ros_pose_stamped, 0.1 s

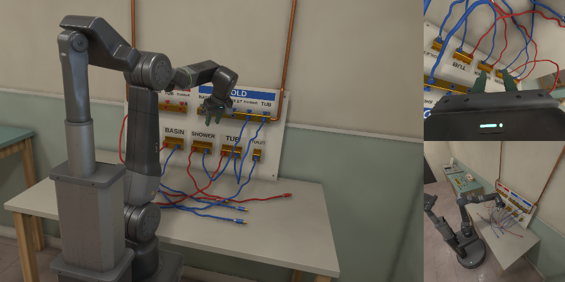R 551 -113 1157, 43 26 -87, -67 74 -10, 36. Base. Camera -701 -380 1531, 92 19 -34, 23 -97 6
pose: {position: {x: 0.5508, y: -0.1130, z: 1.1568}, orientation: {x: -0.359, y: 0.896, z: 0.044, w: 0.256}}
gripper: {position: 0.0359}
base: {forward: 0.0000, left: 0.0000, turn_left: 0.000}

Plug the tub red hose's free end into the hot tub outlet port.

pose: {position: {x: 0.5093, y: -0.0643, z: 1.1375}, orientation: {x: -0.419, y: 0.871, z: 0.072, w: 0.245}}
base: {forward: 0.0002, left: 0.0000, turn_left: 0.000}
